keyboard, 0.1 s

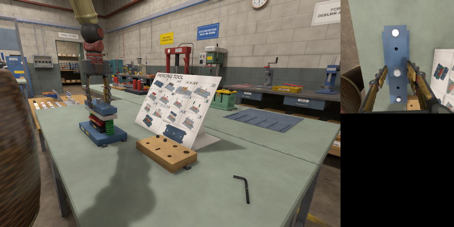R -305 157 726, 0 100 1, 76 -1 65, 55. Base. Camera 1178, 1 26 96, 100 -2 0

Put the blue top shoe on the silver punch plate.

> f2 x11
